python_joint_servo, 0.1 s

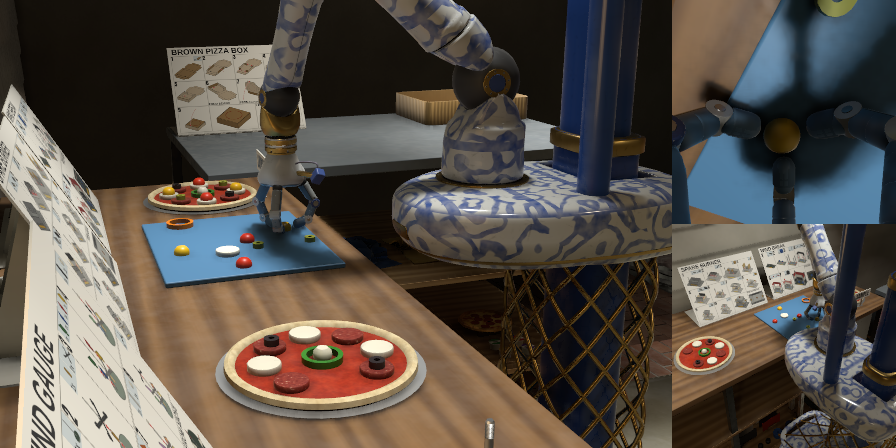R joints 7 41 -33 124 48 28 -80, 361 -217 11, -1 0 -100, 100 5 -1, 38, tips 0 -27 132, 23 13 133, -23 13 133. Torso joints 522. Base. Camera 743 1281 459, -30 -91 -27, -95 31 -1
arm.servo_j([0.124, 0.717, -0.577, 2.168, 0.838, 0.494, -1.403])
arm.gripper.move(0.038)
arm.move_thumb(0.000, -0.027, 0.132)
arm.move_index(0.023, 0.013, 0.133)
arm.move_middle(-0.023, 0.013, 0.133)
torso.move(0.522)
base.move(0.000, 0.000, 0.000)

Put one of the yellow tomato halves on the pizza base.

arm.servo_j([0.125, 0.715, -0.576, 2.169, 0.838, 0.493, -1.405])
arm.gripper.move(0.034)
arm.move_thumb(0.000, -0.023, 0.132)
arm.move_index(0.021, 0.012, 0.133)
arm.move_middle(-0.021, 0.012, 0.133)
